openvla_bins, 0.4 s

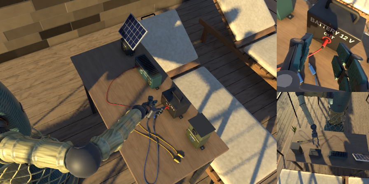R 120 92 1367, 54 -8 84, 71 57 -40, 52. Base. Camera 1277, 1 -59 -81

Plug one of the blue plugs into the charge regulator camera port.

114 136 110 105 86 100 119 128 128 128
